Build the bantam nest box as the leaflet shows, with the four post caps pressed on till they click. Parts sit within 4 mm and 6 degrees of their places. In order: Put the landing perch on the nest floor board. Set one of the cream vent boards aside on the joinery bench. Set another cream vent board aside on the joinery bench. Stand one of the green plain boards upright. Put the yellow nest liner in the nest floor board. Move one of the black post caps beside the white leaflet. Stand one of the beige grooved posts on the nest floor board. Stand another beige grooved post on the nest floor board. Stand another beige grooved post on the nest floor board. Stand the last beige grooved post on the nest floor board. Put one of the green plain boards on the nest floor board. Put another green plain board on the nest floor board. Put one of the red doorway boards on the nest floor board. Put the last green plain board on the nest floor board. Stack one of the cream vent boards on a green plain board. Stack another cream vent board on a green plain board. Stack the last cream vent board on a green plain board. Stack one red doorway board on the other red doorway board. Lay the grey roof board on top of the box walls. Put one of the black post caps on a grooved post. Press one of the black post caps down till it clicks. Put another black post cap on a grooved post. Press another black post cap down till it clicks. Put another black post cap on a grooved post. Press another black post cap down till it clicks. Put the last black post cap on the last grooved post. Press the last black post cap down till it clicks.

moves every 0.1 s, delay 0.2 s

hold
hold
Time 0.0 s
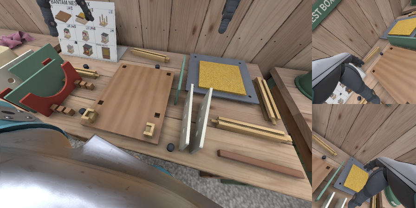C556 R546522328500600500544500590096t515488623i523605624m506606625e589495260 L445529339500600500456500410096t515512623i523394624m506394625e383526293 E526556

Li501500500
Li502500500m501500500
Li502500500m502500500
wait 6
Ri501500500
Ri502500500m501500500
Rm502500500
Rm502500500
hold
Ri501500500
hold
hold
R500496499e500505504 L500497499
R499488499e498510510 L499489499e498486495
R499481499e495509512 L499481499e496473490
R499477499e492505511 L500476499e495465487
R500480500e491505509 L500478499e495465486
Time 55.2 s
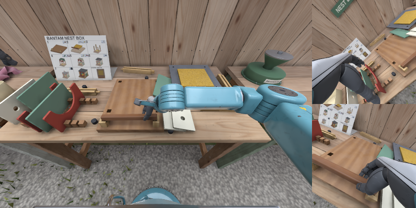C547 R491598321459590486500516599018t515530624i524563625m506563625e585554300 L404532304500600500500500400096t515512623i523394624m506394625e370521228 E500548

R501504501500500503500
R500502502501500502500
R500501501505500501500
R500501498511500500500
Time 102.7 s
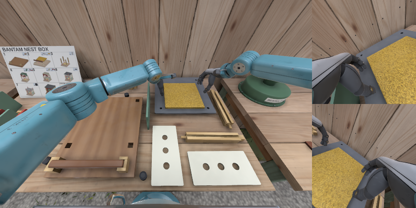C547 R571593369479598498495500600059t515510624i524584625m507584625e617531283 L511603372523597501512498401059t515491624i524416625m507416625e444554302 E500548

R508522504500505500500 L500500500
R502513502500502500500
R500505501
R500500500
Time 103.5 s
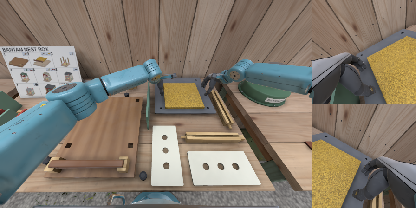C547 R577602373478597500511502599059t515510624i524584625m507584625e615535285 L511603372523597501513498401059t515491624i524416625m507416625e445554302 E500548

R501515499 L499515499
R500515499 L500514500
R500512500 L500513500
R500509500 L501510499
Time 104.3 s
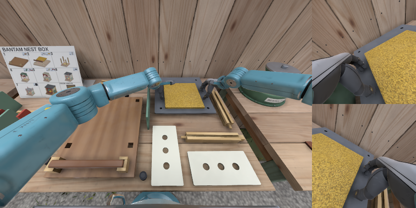C547 R577610373478598502511501599059t515510624i524584625m507584625e614538285 L511611372523597502512499401059t515491624i524416625m507416625e445557302 E500548

Rm500501501
hold
L499503500
R499502499 L500502500m500498501
R499500499 L501500500
R497499500m499501501 L503499500
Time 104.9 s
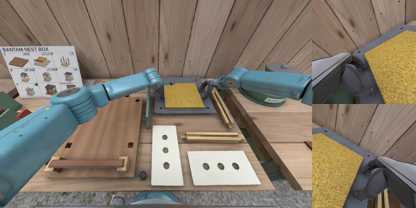C547 R577610373479598502511500599059t515510624i524584625m507584625e614539286 L511611372523597502512500401060t515491624i524416625m506417625e445558302 E500548

R494500500e496496504 L506500500m500498501
R492500500 L507500500
R492500500 L508500500
R493501500 L507500500
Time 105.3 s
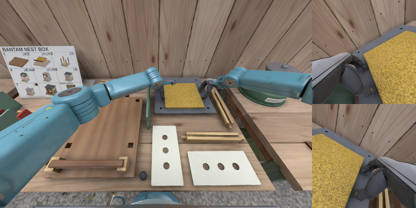C547 R576610373479598502511501599060t515510624i524584625m506585626e614538286 L512610372523597502512499401060t515491624i524416625m506415626e446557302 E500548

R493501500m501500500 L507500500
R494500500 L507500500
R494499500t502499500i501499500 L506498499t503500500
R495495500t503498500 L505495499m500501500
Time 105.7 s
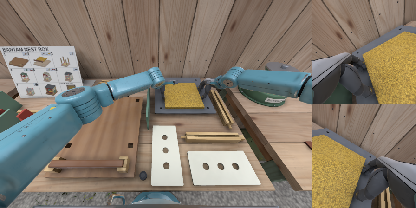C547 R574610373479598501512501599060t513510624i523585625m506585626e613537287 L514610373522598502513499401060t512491624i523416625m506415626e449557302 E500548

R495491500t504498500 L505491499t505500500
R495485500i502499500 L505485499i502500500
R495481500t505499500i503499500 L505481499t506500501
R495483500t506499501 L505483499t507500501i503500501
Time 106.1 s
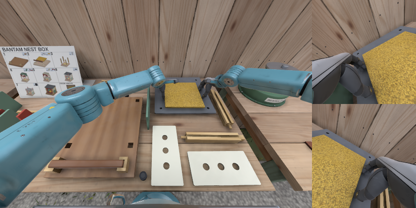C547 R574608372479598501512501599060t513510624i522584625m507585626e613537286 L514608373522598502513499401060t512490624i522416625m506415626e449556302 E500548

R495491500 L505490498
Rt506498501 Lt508501500i503500500
hold
Ri503499501 Lt508501500
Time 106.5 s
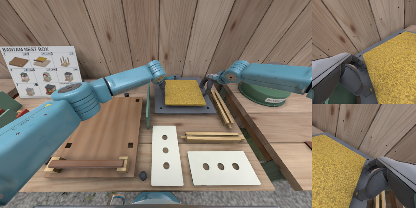C547 R574603372479598501512501599060t514510625i523584625m507585626e614534286 L514603373522598502513499401059t513490624i523416626m506415626e448554302 E500548

R494497500t506499500 L506497498t508501500
R494490501t503501500i501498500m500498499 L506490498t509501500
R493481500t502507500i500496500m500495499 L505482498
R489472499500499501500t502513499i500493499m500493499 L502472497e495484503
R485466496t503510499i501494499m500496499 L496466495500500499500t509500501
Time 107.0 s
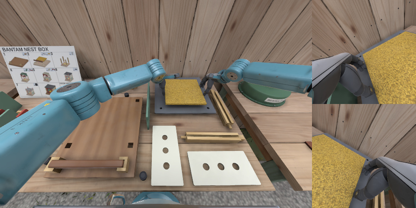C547 R574601372479598501512501599059t513510625i523584626m507584625e614534285 L514601372522598502513499401060t514491624i524416625m506415626e448553302 E500548

R475464492t504505500i502496500m500499500e498480499 L486464490499500499500
R465467487t503499500i502498500m500502500 L477467486
R457474484t503497500m500503500 L468474483i501499500
R453481482t504496500i502498500m500503500 L464481481
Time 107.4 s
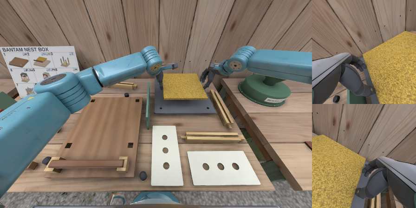C547 R569588370479598501512502599049t512518624i522584625m507579625e614528284 L508589370522598501513498401060t515491625i524416625m506415626e442547304 E500548

R451488481t504496500i502499500 L462488479t505501500m500501499e455496491
R450492480t504496501m500502501e483488511 L460492479t502496500i500502500m500503499
R449495479t504496501 L459495479t501492499i500504500m500505499
R449496479499498501500i502500500 L459497479t502490499i500505500
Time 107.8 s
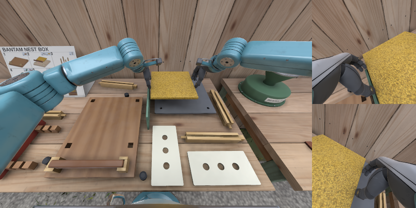C547 R552582363479598501512502599052t511516624i522583625m507582625e611523286 L492582362522598501513498401060t514491625i524416625m506416625e424545301 E500548

R450497479t503497500 L459498479t503493500i500504500m500502500
R450498479t503497500i502501500e474492514 L459498479t503497500i501503500m500499500
R450498479 L459498479t503500500i502502500m500498500
R450498479 L459499478t503501500i502501500m500498500
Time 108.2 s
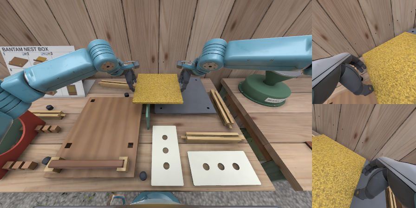C547 R533580355479598500512502599054t512514624i522582625m507583625e603519291 L473581354522597501513498401051t512485624i522417625m506420625e405545293 E500548

R450499479 L459500479t503502500m500498500
R451500479e465496512 L459500479i502500500e466495465
R451500479e462495511 L459500479t504502500e469494463
R451500479e460497510 L459501478e471493460
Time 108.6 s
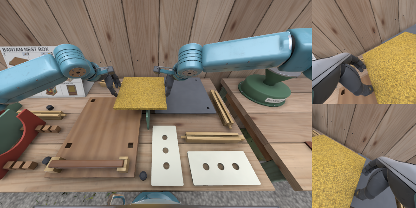C547 R514581346479598500512502599054t512514624i522582625m507583625e591518297 L455581346522597501514498401054t512486624i522417625m506418625e389546281 E500548

R450501480e459498508 L459501479t503503500
R450502479 L459503479t503503501m500499501
R451504479 L459504479
R452506479 L460507479500501500500
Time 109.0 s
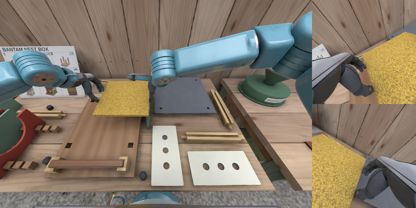C547 R496582338479598500511502599054t512514624i522582625m507583625e575516301 L436581337522597501514498401054t512487624i522417625m506417625e377543264 E500548

R453511480 L461512480
R456517482e461524502 L464518482i502499500
R467529486e473542504 L475529486500501499500
R479537492e486554504 L488538492
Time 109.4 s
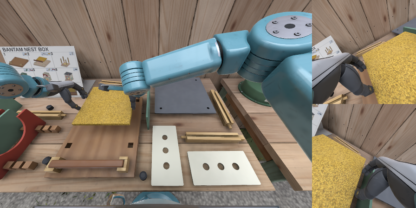C547 R478585330480598500511502599054t512513624i522582625m507583625e558519302 L418586329522598501514498401055t512487624i522417625m506416626e370540246 E500548

R489539496e495554502 L498540497
R494536498501498501500e499548499 L502536499
R496528499e501538497 L504528499
R497520499e501528497 L505520499
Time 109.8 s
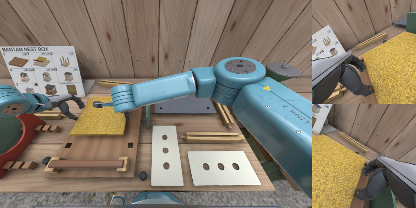C547 R471600327480598500511503599054t512513624i522582625m507583625e551538303 L412600326522598501514498401055t512487624i522417625m506416626e369540238 E500548

R497511499e501517498 L505511499
hold
hold
hold
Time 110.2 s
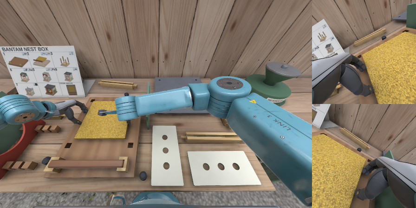C547 R471608327480598500510502599054t512513624i522582625m507583625e551550302 L412607326522598501514498401056t512487624i522417625m506416626e369542240 E500548

R497501499500500501500 L505503501
R497503500e499509498 L506506502500501498500
R497504500499500500500e499512497 L506506501
R497504499e499512497 L505505500
R498502498500499501500e500510498 L504503500
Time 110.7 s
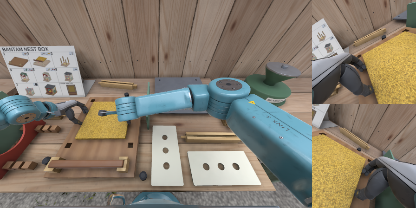C547 R471608327480598501511502599054t512513624i522582625m507583625e551551302 L412609326522597501514498401055t512487624i522417625m506416626e369542240 E500548

R499500499e503509498 L502501500
R504500499e507508499 L497500500
R509499499e511507499 L492500500
R512499500e513505500 L488499500
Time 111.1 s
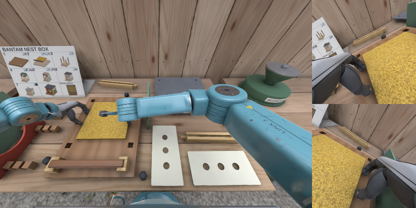C547 R472609327480598500511502599055t512513624i522583625m507583625e552556301 L412610327523597501514498401056t512488624i522417625m506416626e369542241 E500548

R512499501t501497500i500501500m500501500 L488499500t501502500i500499500m500499500
L493499500
hold
L500500500
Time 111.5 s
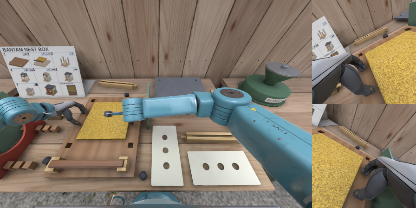C547 R476609327479598500511502599057t515511624i523583625m507583625e557558301 L408610327524597501513497401058t515489625i524416625m506416626e369542239 E500548

hold
hold
R501489500t500501500 L501490501
R500476500 L504479505500499501500t500498500i500503500m500503500
R500463500 L515477516499496502500t500496500i500505500m500505500
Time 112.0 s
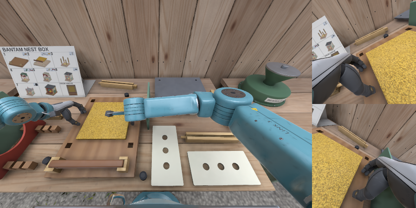C547 R476609327479598500511503599060t515509624i523584625m507584625e557558301 L407610327524597501513497401059t515490625i524416625m506416626e369541239 E500548

R502457500e501476505 L527484528499493504500t500495500i500505500m500505500
R511454498501498499500e510473506 L534492537499491505500t500496500i500505500m500505500
R522454496502497499500e521475505 L537498540499490505500t500496500i500505500m500505500
R532457493502495499500e531478503 L538501540499490505500t500496500e529515559
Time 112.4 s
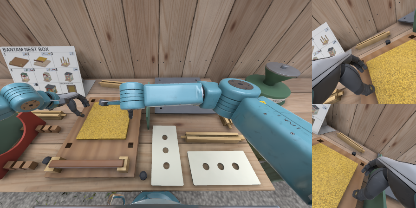C547 R477593327479598500510502599059t515510624i523584625m507584625e558551303 L415602335520598501520497402051t515487625i524421625m506420626e370543246 E500548

R537460492502494499500e537479500 L539500541499490505500t500499500i501500500m500501500e534511557
R539463491502494498500 L538501541499490506500t500492499i500504500m500505499e540509555
R540464491502494498500 L538502541499490506500t500498500i500501500m500501500
R541465491503494498500 L538502540499490505500t500494499i499503500m500503499
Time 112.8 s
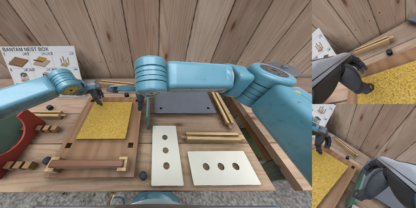C547 R491575324480598502503498600059t515510624i523584625m507584625e570541304 L430602352513599501534497406044t515483625i524424625m506424626e382550270 E500548

R542466491503494498500 L539502540499490505500t500502500i500499500m500498500
R542466490502493498500 L537504538500491505500
R542466491502493499500 L533507535500492505500
R541466491503494499500e541485479 L524512525500494504500
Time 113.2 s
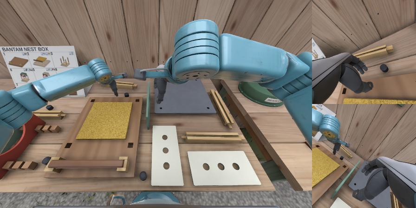C547 R508560320482598505494494600059t515510624i523584625m507584625e587534301 L446602369505600500548498412038t515479624i524426625m506426625e403552290 E500548

R541466490503494498500e540484476 L514514516500496502500
R541466490502493498500 L505511507
R542466491502493498500 L501505502
R544468491503494498500
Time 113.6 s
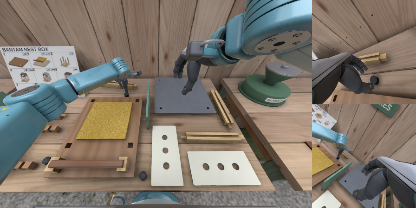C547 R525546317484598508484489598059t515510624i523584625m507584625e604528292 L454607378500600500555500417041t515481624i524425625m506425625e422554299 E500548

R545471490503493498500
R547476489503493499500
R549479489503493499500
R551484489503492498500
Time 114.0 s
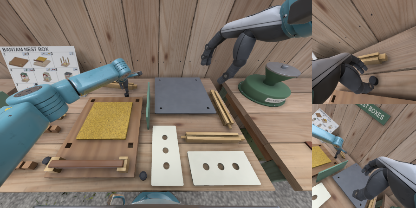C547 R544533313485598511474486596059t515510624i523584625m507584625e619526279 L454608379500600500555500416041t515481624i524425625m506425625e423554299 E500548

R552488489503492498500
R552493489504492498500
R553496488504492498500
R553500488504492498500
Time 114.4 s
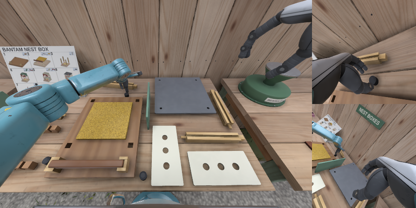C547 R566527308485598514464481591059t515510624i523584625m507584625e633530260 L454608379500600500555500416041t515481624i524425625m506425625e423554299 E500548

R554503488504492498500
R553505488504492497500e503498441
R550505489503492497500
R539504492503494498500
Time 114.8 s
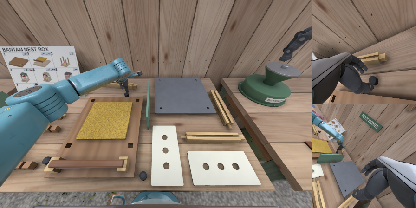C547 R588527303486597518453477585059t515510624i523584625m507584625e639532233 L454608379500600500555500416041t515481624i524425625m506425625e423554299 E500548

R528503494502496499500
R515502497
R505501499500499499500
hold
